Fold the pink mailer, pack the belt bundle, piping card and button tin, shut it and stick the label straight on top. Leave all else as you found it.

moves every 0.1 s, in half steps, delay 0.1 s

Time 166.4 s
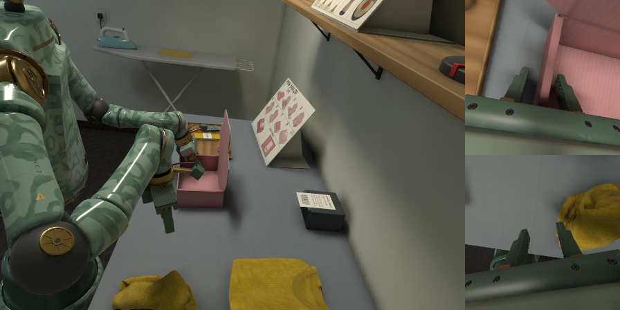C529 R480629397513599505536500407044e454581325 L494663517553585505510500400044e393618525

L490462499
L481438500
L476422499500500504500
L461420502498498508500
L441428508497494514500
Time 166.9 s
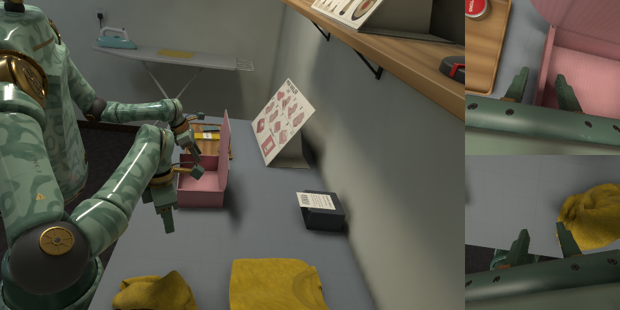C529 R480629397513599505536500407044e454581325 L490649517552585505510500400044e391618527

L418444517496490517500
L402458525496488519500
L391466527496486519500
L388472530497486521500
L388476530495486522500
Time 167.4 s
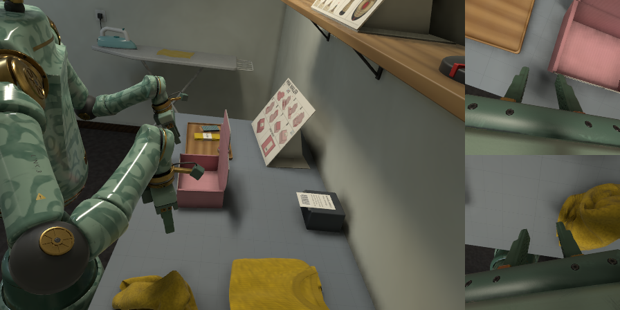C529 R480629397513599505536500407044e454581325 L466637523539592506520498402044e383618531

L388478530495486522500e441470560
L387478528495484522500e436440592
L384478527495484525500
L397480524494486523500
L421484518495490518500
